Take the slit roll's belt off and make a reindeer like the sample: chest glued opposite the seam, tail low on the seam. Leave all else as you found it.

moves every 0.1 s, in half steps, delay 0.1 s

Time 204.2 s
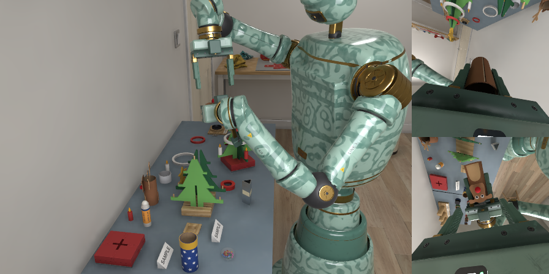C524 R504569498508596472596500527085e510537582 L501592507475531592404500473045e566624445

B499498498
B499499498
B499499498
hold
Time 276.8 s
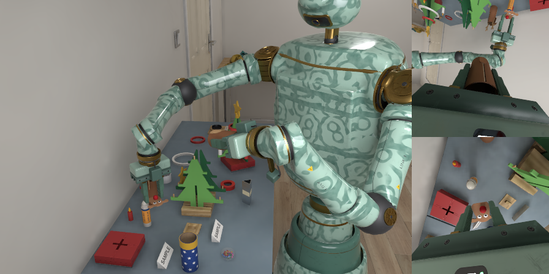C524 R456654481499600500584500554038e477590550 L506592452445531577419500442045e589623418

R526558484
R519570489500504500500e514530482
R513574492
R510574497498504500500
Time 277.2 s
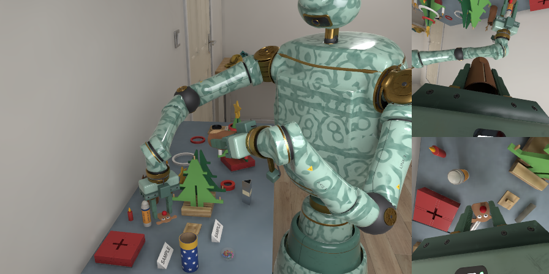C524 R460666479500600501585500552038e479594547 L506592452445531577419500442045e589623418

R508566499
R504554499
R502540500
R500526500
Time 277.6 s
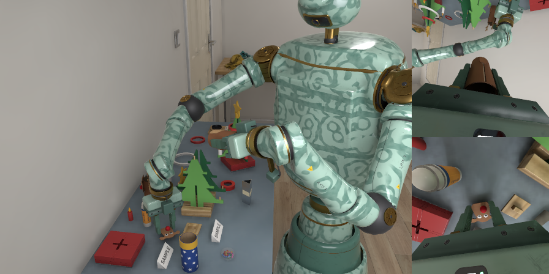C524 R461680478500600500586500551038e483602544 L506592452445531577419500442045e589623418

hold
R500502500
hold
hold
R500502502500500500510
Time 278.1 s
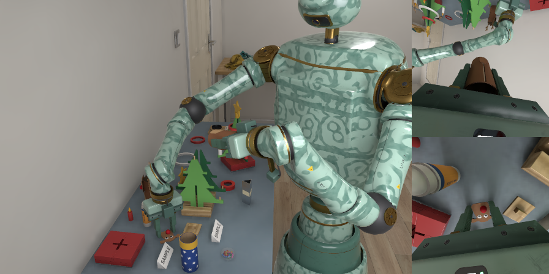C524 R461681478500600499586500551038e483603543 L506592452445531577419500442045e589623418

R500502502500500500509
R502502502
hold
R500498500
R500494500
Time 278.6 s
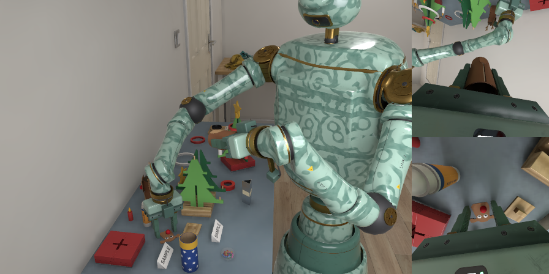C524 R461681478500600499586500551047e483603543 L506592452445531577419500442045e589623418

R500492500
hold
hold
hold
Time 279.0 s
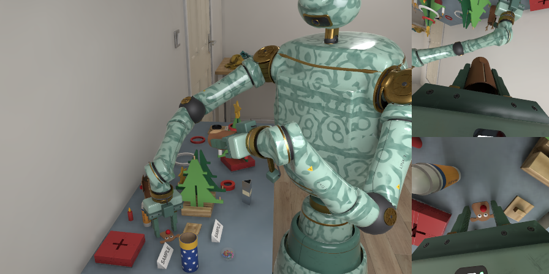C524 R461680478500600499586500551047e483603543 L506592452445531577419500442045e589623418

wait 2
R508498499500500500497
R514498498
R512498500500500500497
hold
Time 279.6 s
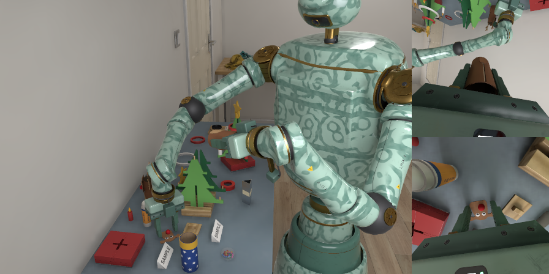C524 R463680478500600499586500551041e483603544 L506592452445531577419500442045e589623418

R502498502500500500497
R500500500
R500500500500500500497
hold
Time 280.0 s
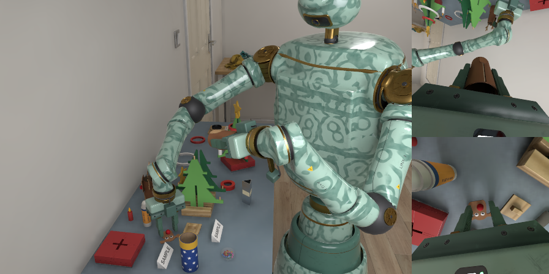C524 R463680478500600500586500551035e483603544 L506592452445531577419500442045e589623418

R500498500500500500497
hold
R502498500500500500497
hold
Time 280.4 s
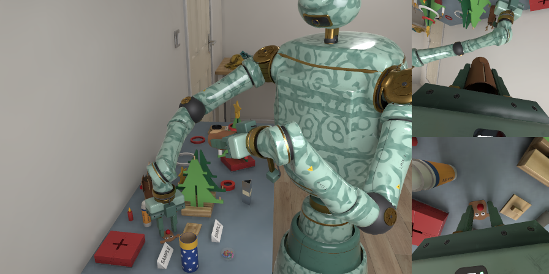C524 R463680478500600500586500551029e483603544 L506592452445531577419500442045e589623418

R500498502500500500497
hold
R500500500500500500497
hold
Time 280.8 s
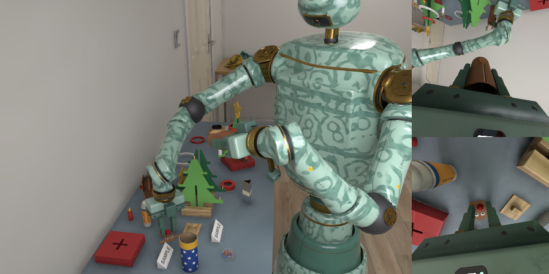C524 R463680478500600500586500551023e483603544 L506592452445531577419500442045e589623418

R502500500500500500497
hold
R500498502500500500497
hold
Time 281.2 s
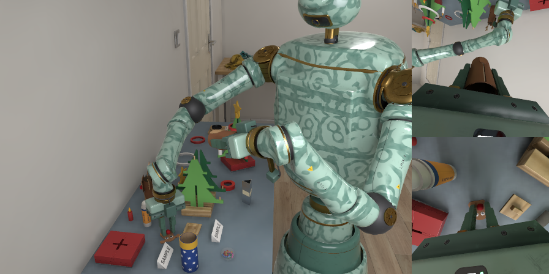C524 R463680478500600500586500551017e483603544 L506592452445531577419500442045e589623418

R500498500500500500497
hold
R502498500500500502497
hold
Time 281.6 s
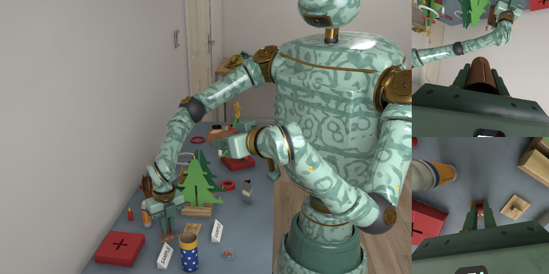C524 R463680478500600500586500551015e483603544 L506592452445531577419500442045e589623418

R500500500500500500500
hold
hold
hold
R500484500
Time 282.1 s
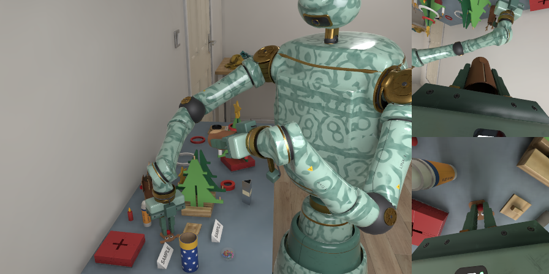C524 R463680478500600500586500551014e483603544 L506592452445531577419500442045e589623418

R500470500
R500462500
R502466500
R500478500
